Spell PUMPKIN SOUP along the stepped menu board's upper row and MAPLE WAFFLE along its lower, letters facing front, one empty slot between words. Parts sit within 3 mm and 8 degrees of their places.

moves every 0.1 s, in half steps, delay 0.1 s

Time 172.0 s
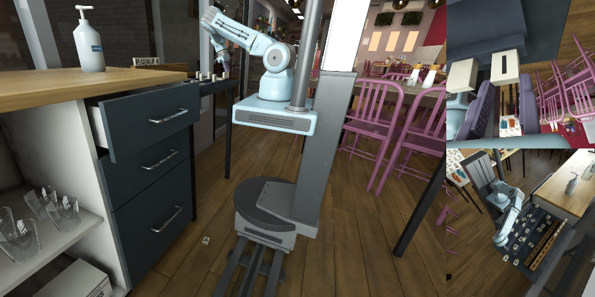C525 R510530622536593487536499593031e485465550

hold
hold
R500500500500500500490
hold
hold
R500492500
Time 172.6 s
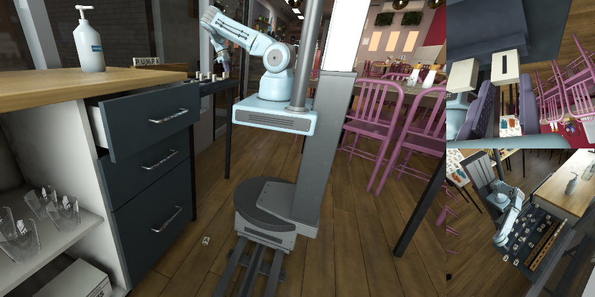C525 R510530622536592487536499593031e485465549

R500484500
R500470500
R498462499500498500500
R488468497500488500500
R474480493498476499500e487492478
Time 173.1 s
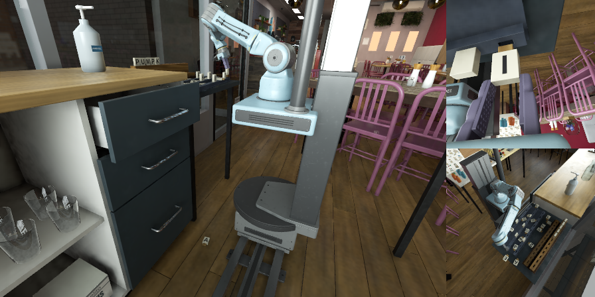C525 R509523622536593487535499594031e486460548

R449486488498456499500e477488461
R429488483500440500500
R412484480500426500500
R407484479500422500500
R406484478500420500500
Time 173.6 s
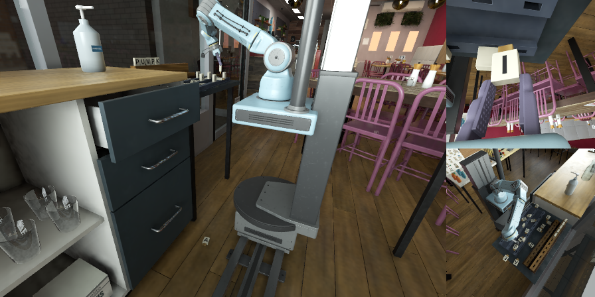C525 R491519618538592507482500598031e480454533

R404482477500420500500
R403482479499420502500
R401484478499418502500
R404484477500422500500
R401482475500420500500
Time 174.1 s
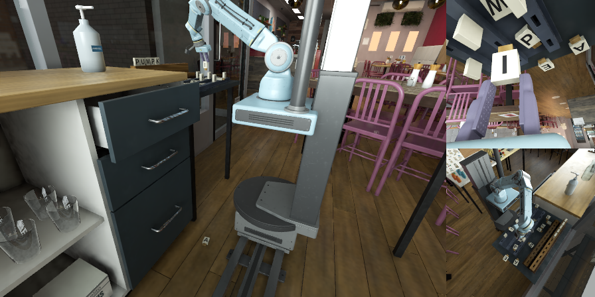C525 R464514612523592531418501558031e481445522

R401482475499420502500
R401482475499420502500
R401482475501420503500
R402482474501420503500
R401482471499420502500
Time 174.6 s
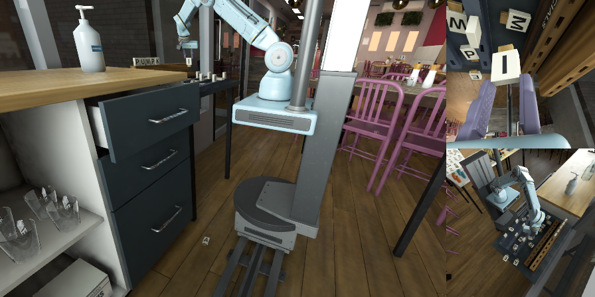C525 R436509605494592538401501484031e486440523

R403484472499422502500
R404484470499420502500
R405484471500422500500
R417486476500432500500
R433490479497444501500
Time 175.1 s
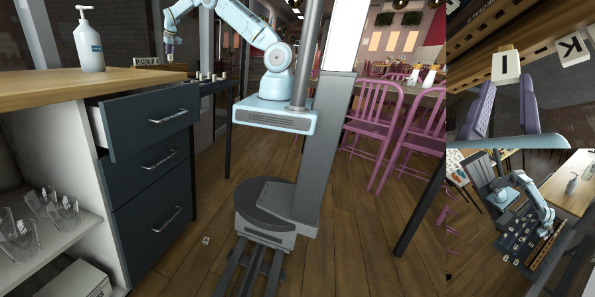C525 R409505597471593524439501421031e485447533

R461500488497466501500
R481510496499484502500
R494512499
R500510500500498500500
hold
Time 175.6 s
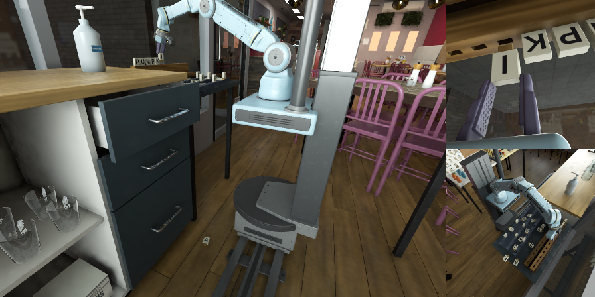C525 R402505595466593516458500409031e484452537

hold
hold
R500502500
R499506502
R499508502500502500500
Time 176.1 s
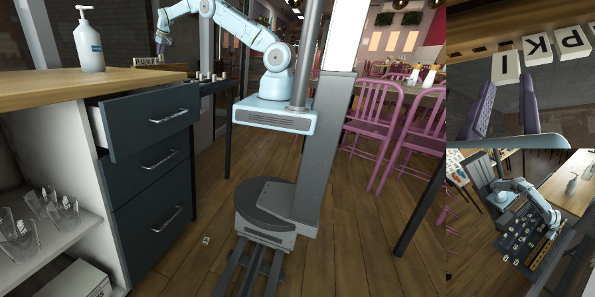C525 R402507595466593516458500409031e483452537

R499510502
R500510500
R500510500
R500508500
R500506500
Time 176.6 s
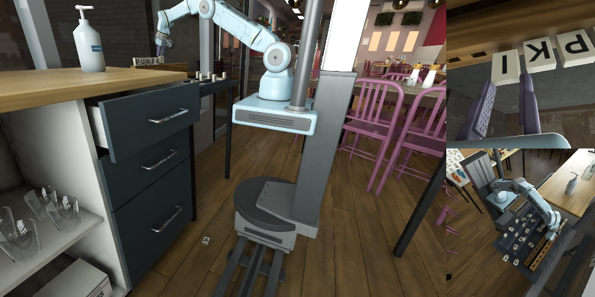C525 R402509595466593516458500409031e483453537

R500504500500500500510
R500500500500500500506
R500500500
hold
hold
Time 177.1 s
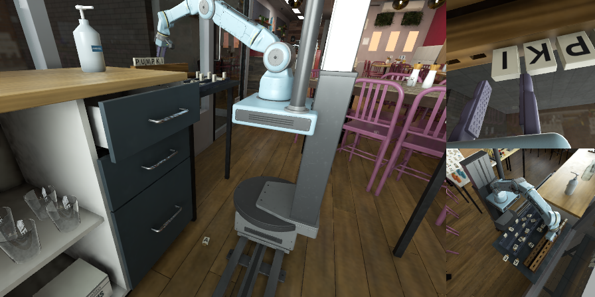C525 R402509595466593516458500409037e483453537

hold
R500494500
R501486498
R502474497500504500500
R506472490498510499500
R512494472497530498500
R520524456494552499500
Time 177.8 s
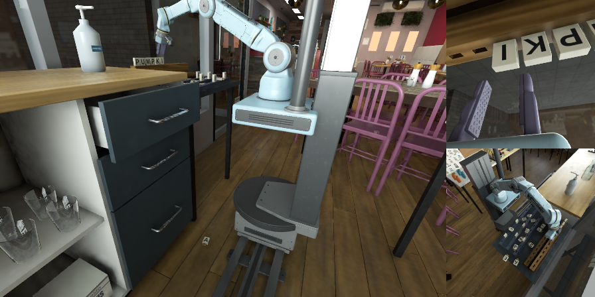C525 R403505594467593518451499413037e484449533

R523548439492566498500e478478419
R528560433491578495500
R531566425490586494500
R534570420489592496500
R534572416487594495500
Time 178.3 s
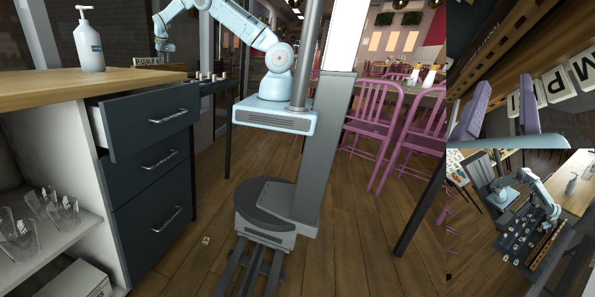C525 R410519576486596526406496465037e476447509

R534572413488592493500
R529560429491578495500
R521548445493560496500
R512532468495536497500
R507524485497516498500
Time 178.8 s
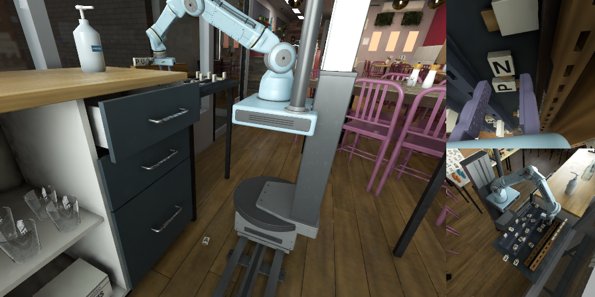C525 R418535557506598520407499536037e470454495

R501518494
R500514500
R500508500500500500500
hold
hold
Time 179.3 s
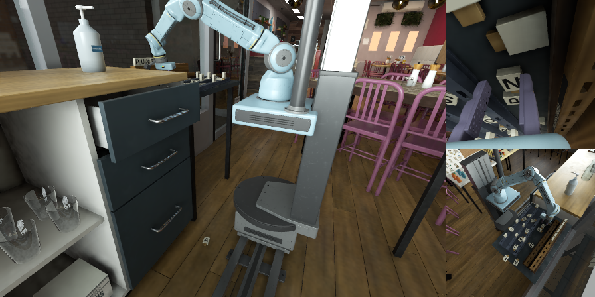C525 R418539556508598519408500540037e469456495

hold
R497514501
R497526501
R499526502
R502516501
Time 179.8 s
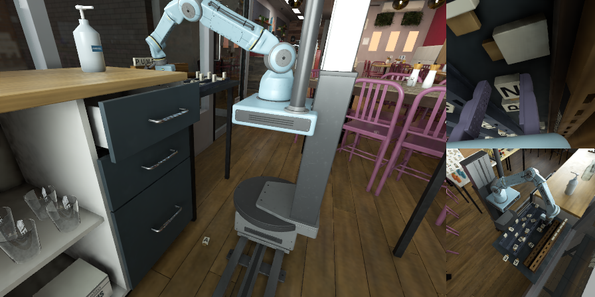C525 R418543556508598519408500539037e468458495

R501508498
R501504498500500500487
hold
R502500501
hold
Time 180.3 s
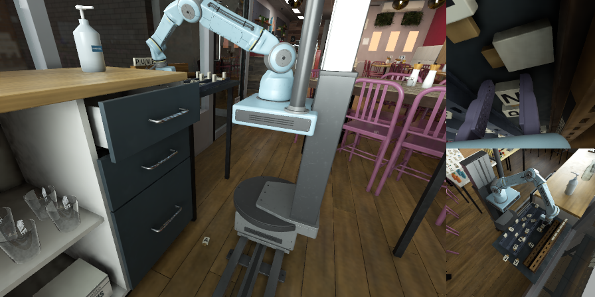C525 R418544556508598519408500539031e468459495

hold
hold
R500500500500500500490
hold
hold
R500494500
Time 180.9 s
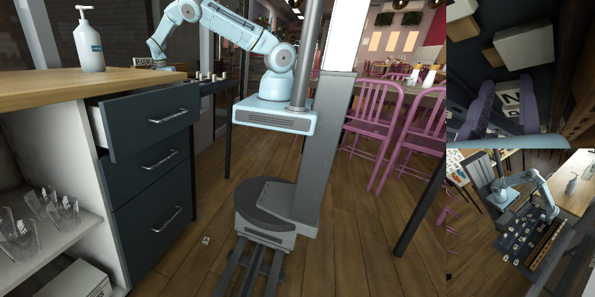C525 R418544556508598519408500539031e468459495

R500486500
R500472504500504504500
R498460511497508510500
R496440526491518523500
R492420540486528536500
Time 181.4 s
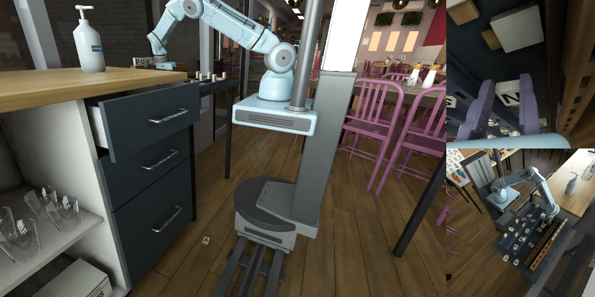C525 R417535558500599516412493546031e472452498

R489400554480536549500
R486390562478542557500e558432551
R488382567477546561500
R488388567477546561500
R487412569477544561500
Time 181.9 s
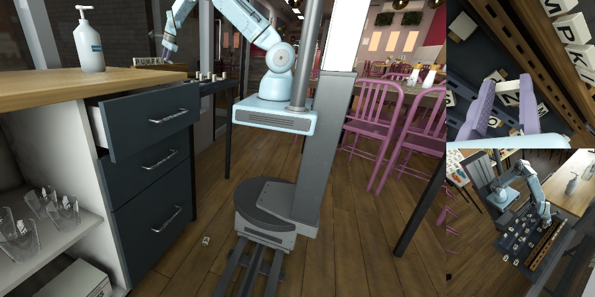C525 R414503577448585506454466582031e487435512

R488438570477544558500
R489464566479540555500
R491484558482536550500
R491494553484534546500
R494494552483532544500
